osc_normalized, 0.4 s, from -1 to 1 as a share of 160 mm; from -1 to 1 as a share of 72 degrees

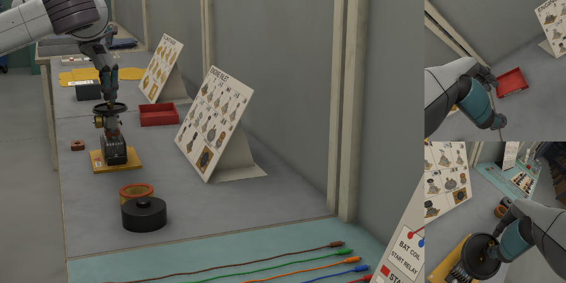R 591 -106 222, 1 1 -100, 19 -98 -1, 11, tips 21 36 154, 24 80 155, 8 54 93. L 608 360 314, 0 0 -100, -100 0 0, 70, tips 21 -13 153, 34 -103 155, 9 -103 154. Base. Camera 382 -1827 628, 28 91 -31, 95 -31 -3

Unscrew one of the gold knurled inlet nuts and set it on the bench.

[0.007, 0.001, -0.002, -0.002, 0.000, -0.709, 0.81, 0.000, 0.000, 0.000, 0.000, 0.000, 0.000, 0.000, 0.000, 0.000, 0.000, 0.000, 0.000, 0.000, 0.000, 0.000, -0.18, 0.000, 0.000, 0.000, 0.000, 0.000, 0.000, 0.000, 0.000, 0.000, 0.000, 0.000, 0.000]
